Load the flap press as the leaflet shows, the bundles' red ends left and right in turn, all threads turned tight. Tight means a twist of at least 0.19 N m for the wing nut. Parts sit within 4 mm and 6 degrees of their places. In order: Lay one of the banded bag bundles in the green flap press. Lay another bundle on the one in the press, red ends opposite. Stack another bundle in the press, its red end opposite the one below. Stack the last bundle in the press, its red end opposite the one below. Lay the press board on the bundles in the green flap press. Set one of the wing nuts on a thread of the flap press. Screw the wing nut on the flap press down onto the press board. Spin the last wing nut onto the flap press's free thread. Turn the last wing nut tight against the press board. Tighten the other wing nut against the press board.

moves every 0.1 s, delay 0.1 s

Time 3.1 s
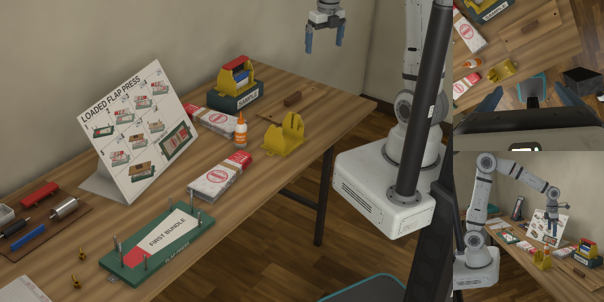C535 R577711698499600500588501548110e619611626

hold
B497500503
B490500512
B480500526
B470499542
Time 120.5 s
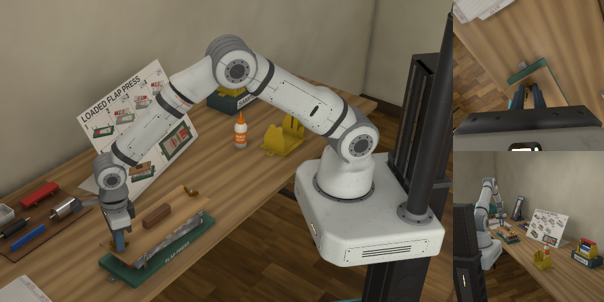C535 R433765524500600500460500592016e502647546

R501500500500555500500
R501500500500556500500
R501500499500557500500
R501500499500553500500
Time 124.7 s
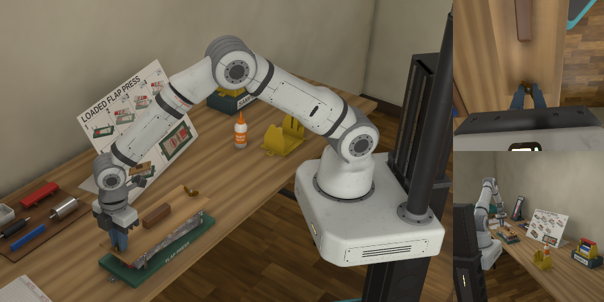C535 R433765524500600500582500442017e502648545

R501502499499501500500
R501502499499523500500
R501502499500542500500
R501502500500534500500
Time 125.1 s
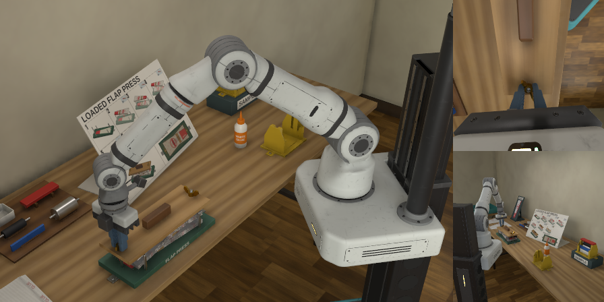C535 R433765524500600500578500437017e502648545

R501501500500516500504
R501501501500507500504
hold
R501501500500505500504
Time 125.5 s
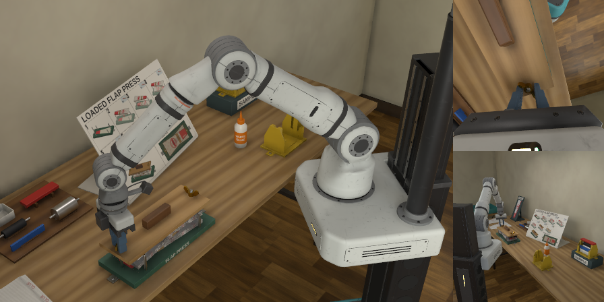C535 R433765523500600500558500419024e502648545

hold
hold
R501501500500496500500
R501501500500488500500
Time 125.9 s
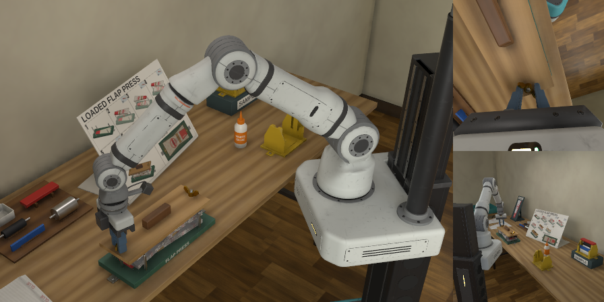C535 R433765523500600500558500419024e502648545

R501501500500484500500
R501501500500484499504
R501501500500489499504
R501501500500495500504
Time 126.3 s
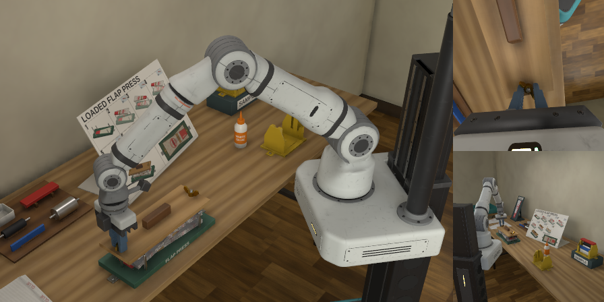C535 R433766524500600500574500432018e501648545

hold
R501500500500500500504
hold
hold
R501501500500495500500
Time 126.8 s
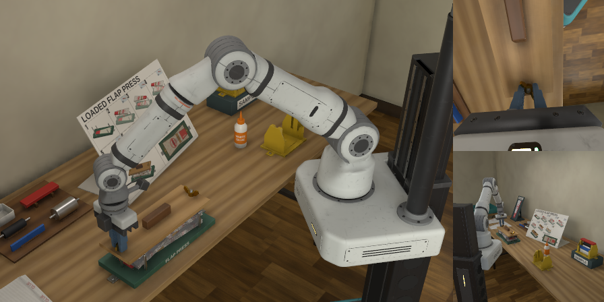C535 R433766524500600500575500434017e501648545

R501502500500491500500
R501502499500492499500
R500502499500501499500
R500502499500523500500
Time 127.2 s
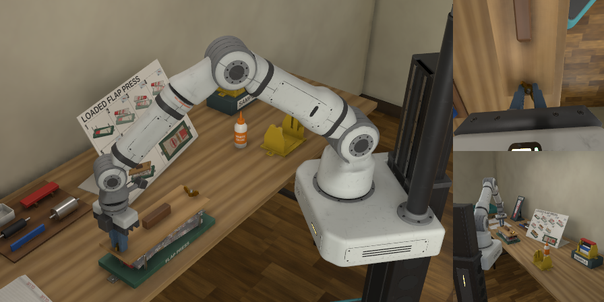C535 R433766524500600500580500441017e501648545

R500502499500542501500
R501501500500535500500
R501501500499518500504
R501501501500508500504
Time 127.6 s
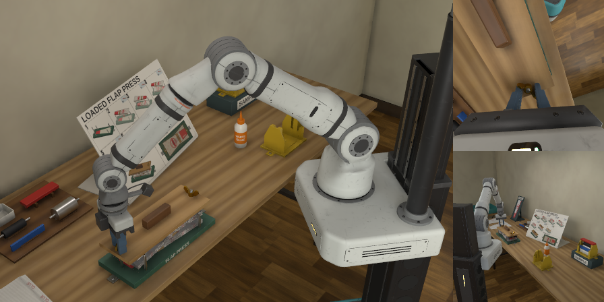C535 R433766523500600500554500416026e501648545

hold
R501501501500506500504
hold
hold
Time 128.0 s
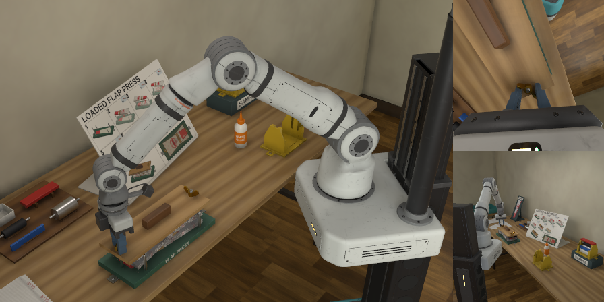C535 R433766523500600500552500415027e501648545

R501501501500505500523
hold
hold
hold
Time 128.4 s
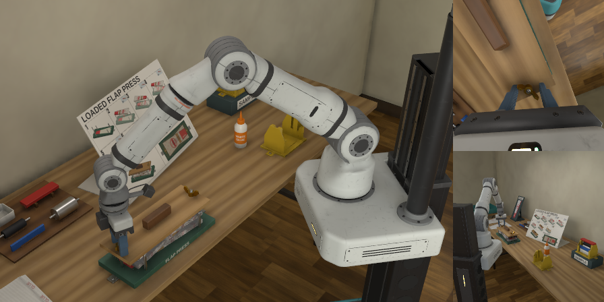C535 R433766524500600500549500413050e501648545

hold
hold
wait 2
R500492500500500500504
R500481500500500500515
